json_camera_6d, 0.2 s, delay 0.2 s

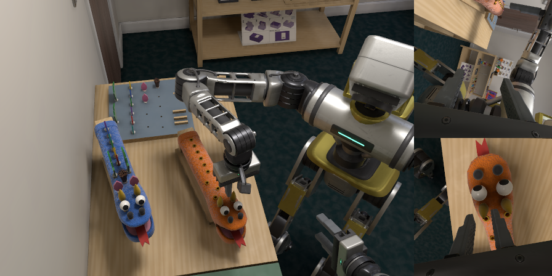R 74 140 1081, 0 65 76, -92 30 -25, 25. L 288 226 1000, -38 -46 80, -11 -84 -54, 56. Base. Camera 1107, 1 -65 -76
{"right": {"position": [0.074, 0.140, 1.081], "rotation": [0.392, 0.704, -0.593, -0.920, 0.297, -0.255], "gripper": 0.025}, "left": {"position": [0.288, 0.226, 1.000], "rotation": [-0.920, 0.289, -0.265, -0.108, -0.837, -0.537], "gripper": 0.056}, "base": [0.000, 0.000, 0.000]}

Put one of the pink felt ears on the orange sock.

{"right": {"position": [0.073, 0.121, 1.059], "rotation": [0.392, 0.705, -0.592, -0.920, 0.298, -0.254], "gripper": 0.025}, "left": {"position": [0.288, 0.227, 1.001], "rotation": [-0.920, 0.289, -0.265, -0.109, -0.837, -0.537], "gripper": 0.056}, "base": [0.000, 0.000, 0.000]}
